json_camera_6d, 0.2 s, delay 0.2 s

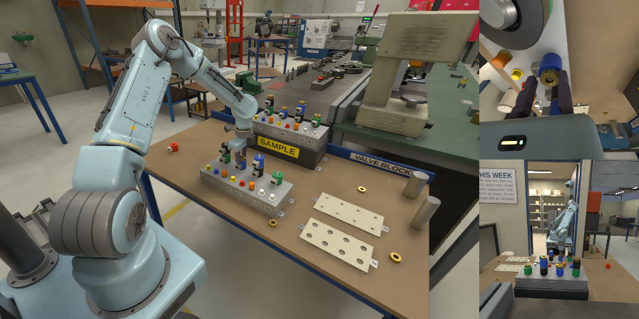R 16 -19 861, 0 83 55, 55 -46 70, 36. Base. Camera 572, 0 -84 -55
{"arm": {"position": [0.016, -0.019, 0.861], "rotation": [-0.838, -0.301, 0.455, 0.545, -0.461, 0.700], "gripper": 0.036}, "base": [0.000, 0.000, 0.000]}

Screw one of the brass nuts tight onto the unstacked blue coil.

{"arm": {"position": [0.019, -0.035, 0.848], "rotation": [-0.854, -0.287, 0.433, 0.519, -0.469, 0.714], "gripper": 0.036}, "base": [0.000, 0.000, 0.000]}
